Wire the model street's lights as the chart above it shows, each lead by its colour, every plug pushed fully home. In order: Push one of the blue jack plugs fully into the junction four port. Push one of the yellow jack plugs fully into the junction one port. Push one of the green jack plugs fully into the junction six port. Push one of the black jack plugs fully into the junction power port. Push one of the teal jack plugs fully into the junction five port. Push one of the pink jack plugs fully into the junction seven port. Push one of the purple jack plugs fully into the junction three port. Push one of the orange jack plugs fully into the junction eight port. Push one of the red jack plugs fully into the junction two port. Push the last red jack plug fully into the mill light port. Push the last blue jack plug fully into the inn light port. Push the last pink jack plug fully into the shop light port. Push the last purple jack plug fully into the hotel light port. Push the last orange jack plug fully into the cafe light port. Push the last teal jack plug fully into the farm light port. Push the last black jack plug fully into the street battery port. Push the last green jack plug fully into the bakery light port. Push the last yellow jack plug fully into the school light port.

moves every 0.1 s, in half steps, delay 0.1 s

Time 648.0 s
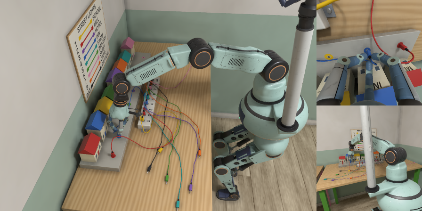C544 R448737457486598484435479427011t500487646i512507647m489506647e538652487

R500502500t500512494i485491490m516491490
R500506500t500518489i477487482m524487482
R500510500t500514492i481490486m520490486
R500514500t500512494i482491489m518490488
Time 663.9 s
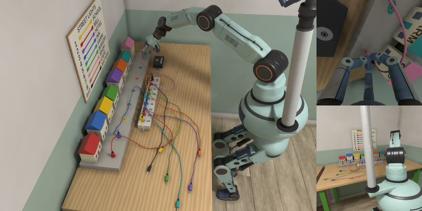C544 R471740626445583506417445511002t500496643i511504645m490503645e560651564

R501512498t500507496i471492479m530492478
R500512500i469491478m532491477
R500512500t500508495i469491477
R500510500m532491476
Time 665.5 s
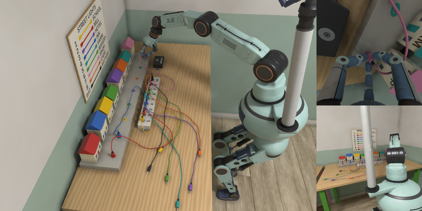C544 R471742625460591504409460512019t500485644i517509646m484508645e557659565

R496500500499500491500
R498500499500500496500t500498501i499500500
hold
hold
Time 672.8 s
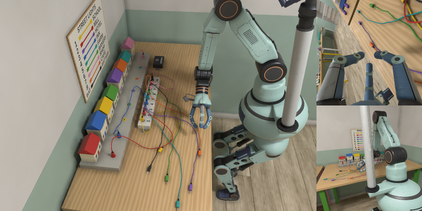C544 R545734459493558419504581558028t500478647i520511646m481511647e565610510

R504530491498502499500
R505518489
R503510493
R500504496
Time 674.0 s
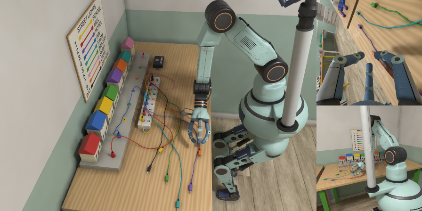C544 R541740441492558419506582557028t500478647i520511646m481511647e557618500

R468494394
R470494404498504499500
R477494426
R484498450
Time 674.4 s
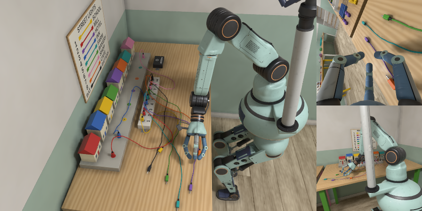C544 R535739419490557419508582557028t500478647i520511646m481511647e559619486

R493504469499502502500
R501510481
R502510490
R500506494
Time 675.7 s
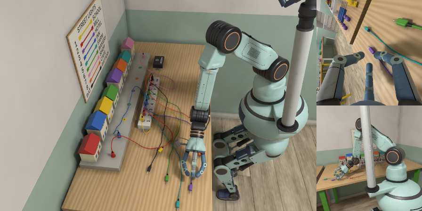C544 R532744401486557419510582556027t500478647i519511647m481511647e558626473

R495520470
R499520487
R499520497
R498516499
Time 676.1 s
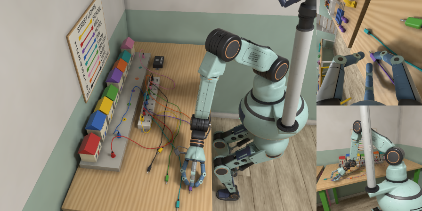C544 R530749394484557420511582556027t500478647i518511646m481511647e557631467

R500508500
hold
hold
R500504500t500505500i496499500m505499500
R500506500
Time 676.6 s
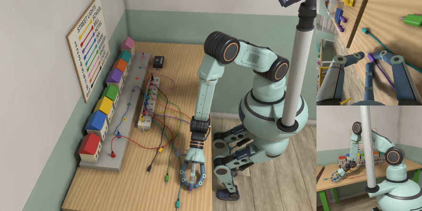C544 R530751394484557420511582556026t500478647i519510646m482509647e556632466

R502506501t500505500i496499500m505499500
R502506501t500505500i496499501m505499500
Rt500505500i496500501m504499500
R499504502t500505500i496500501m504499501
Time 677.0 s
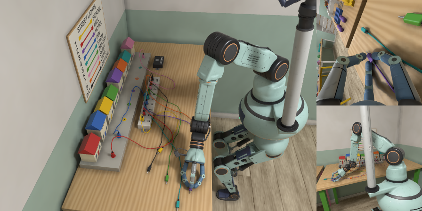C544 R530752394484557419511582556014t500485647i515506646m487506646e555633466

Rt500503498i495500498m504499498
R500502500t500510494i484494491m516493491
R501496498t500517489i475489482m525488482
R500488500t500519488i471487478m529487477
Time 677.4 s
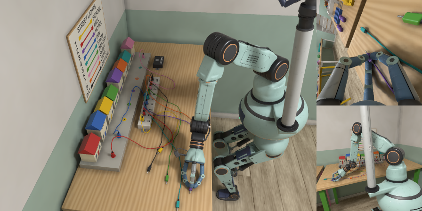C544 R530752394484557420511582556006t500491644i512504646m489503646e555633466

R500474500t500518487i468485473m532486472
R500464500t500517488
R500460500t500516489
R500464500t500516488i467486472m533486472
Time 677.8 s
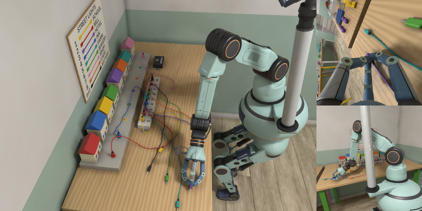C544 R530747394484557420511582556001t500496642i511503645m490502645e558629468

R500474500t500517488i466485471m533486471
R500488500
R500496500i465485470m534486470
hold
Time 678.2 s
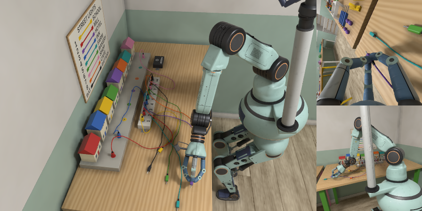C544 R530741394484557420511582556001t500496642i511502645m490502645e560624470

hold
hold
R500482506502500501500
R497466518504498502500
R492460551510496502500
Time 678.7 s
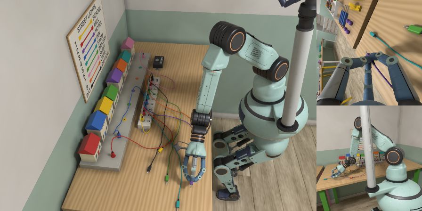C544 R530740395484558420511582557001t500496642i511502645m490502645e561623471

R487464585516494502500
R482470607520492504500i465486470m535487470
R482478618524490505500
R480482622526488506500
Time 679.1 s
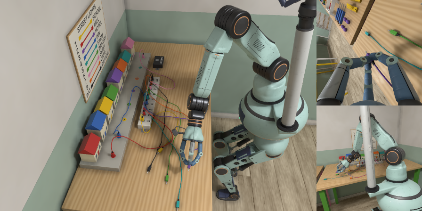C544 R528732412486565426507576565001t500496642i511503645m490502645e566613482

R480484622528488505500
R480484622530488506500
R481484615530488506500
R482484618532486507500t500516489i464487470
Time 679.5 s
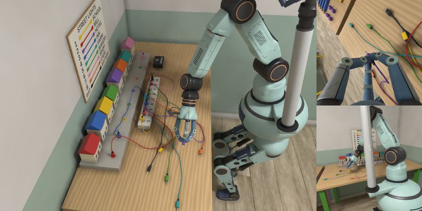C544 R524728439488578439497561579001t500496642i511503645m490502645e573605495

R481484620534486506500
R481484620534486506500
R480484622536484506500
R480484622538484507500
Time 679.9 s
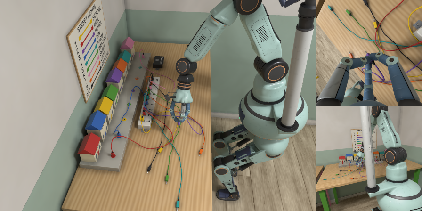C544 R520725465490590457485541590001t500497641i511503645m490502645e579600502

R481484620536486508500t500515490i464487469
R482484622536486508500
R482484622538484507500
R480484622538484507500
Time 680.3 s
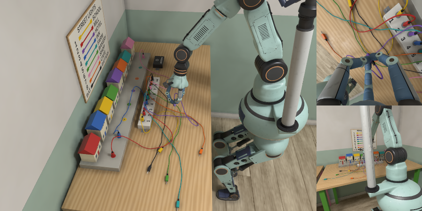C544 R516722492487597480473516595001t500496642i511503645m490502645e584598507

R478484621538486507500t500514490m535488469
R470484620536486508500
R454482611536486508500
R429484590534486506500
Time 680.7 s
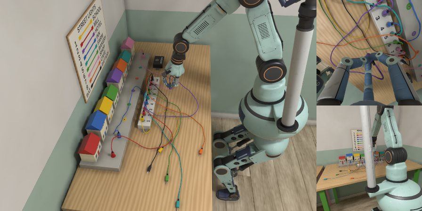C544 R511718519483598504462490592001t500496642i511503645m490502645e585597510

R402484564534486507500
R386486535532488507500t500513491i463487468m536487468
R378490517530488506500
R376504507527488507500
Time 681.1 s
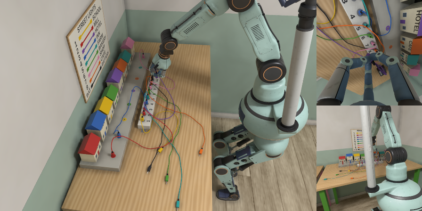C544 R491714535477594525454467582001t500496642i511503645m490502645e575603511

R381522505525488508500
R403552505523490507500
R429576503519492506500
R458576502513494505500
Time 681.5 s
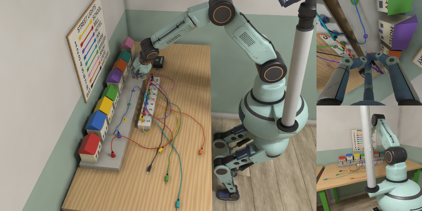C544 R466719537471587539449451571001t500496642i511503645m490502645e558617509

R480562501
R493540506t500512492i463487467
R498522510
R500512511
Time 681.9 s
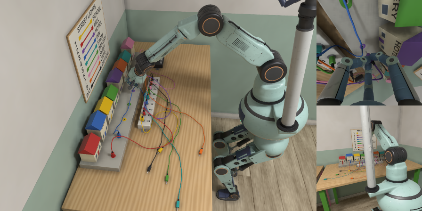C544 R460732538468584543448446566001t500496642i511503645m490502645e550627509

R500506506
R501504503m537488467
hold
hold
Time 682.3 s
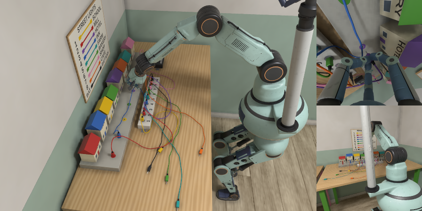C544 R460734540468584543448446566001t500496642i511503645m490502645e549628510

hold
R500508496
R500518494t500511493i462488467
R500520496
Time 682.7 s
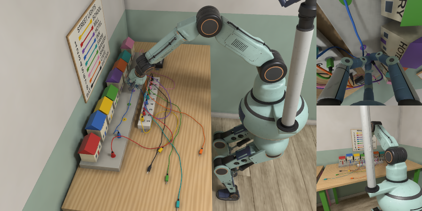C544 R460735539468584543448446566001t500496642i511503645m490502645e549628510

R501518498
R499514502t500519486i467484471m533484471
R500510504
R500506504
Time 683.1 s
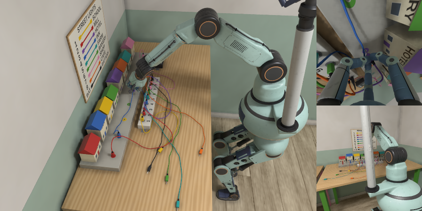C544 R460739539468584543448446566001t500496642i511503645m490502645e547630510

R500506504t500518487i467485472m533485472
R498506504
R499506502
R500506500
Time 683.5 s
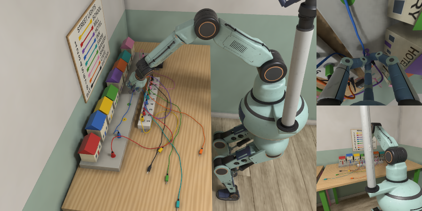C544 R460740540468584543448446566001t500497642i511502645m490502645e547631510

R501508498
R501512498
R500512500
R500512500
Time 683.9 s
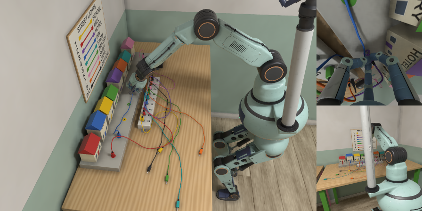C544 R460741540468584544448446566000t500497641i511503645m490502645e546632510

Rt500517488i468485473m532485473
hold
hold
R500504500497500497500t500514490i470486477m529487477
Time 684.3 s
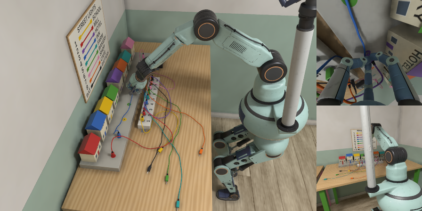C544 R460742540467584544448446566000t500497641i511503645m490502645e546632510

R499502502492500493500t500503497i483494489m517494489
R498500504484500487500t500489503i499503499m500504499
R498500504476500484500t500485505i505506502m494507502
R496500505472500480500t500484505i505507502m493508502
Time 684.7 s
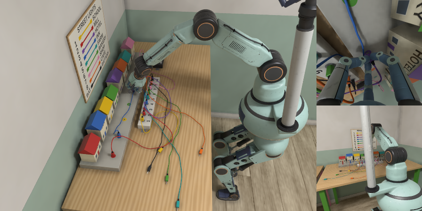C544 R460742540474589536445455570007t500492643i512505645m488504645e546633511

R495498507470500477500t500492503i505506502m494507502
R493496508472500480500i503503501m498503501
R493498508476500484500i501500500m501500500
R494500504485500489500t500501500m501499500
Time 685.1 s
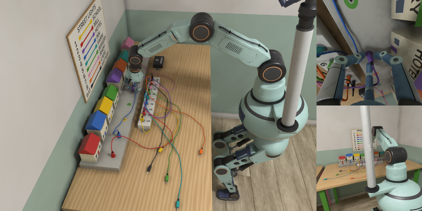C544 R459742541488598517440480577025t500480647i517511647m483511647e543638517

R497500501i499499500
R499500502498500499500
hold
hold
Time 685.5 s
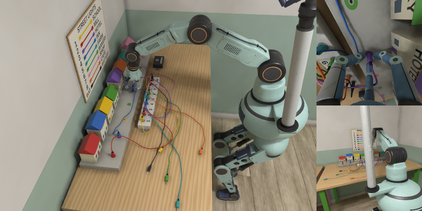C544 R459742541491599512440486578022t500481647i517510647m483510647e542642520

hold
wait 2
R500480500498498499500t500505500i495497500m504497500
R500464500
R500474500t500505500i495497500m505497500
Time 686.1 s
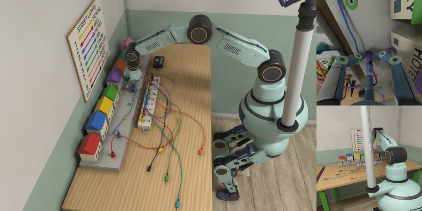C544 R459740541492599511439486578020t500482647i516509647m484509647e542641520

Rt500505500i495497500m505497500
R498500499t500504499i495497498m505497498
Rt500513494i484490490m516491491
R500502500t500505497i493496496m507496496
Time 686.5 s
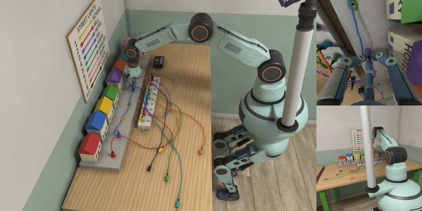C544 R459737541492599511439486578006t500489647i509505647m490506647e543640520

R500506500t500509496i488493493m512493493
R500510500t500510495i486493492m513493492
R502514501
R502520501t500509495
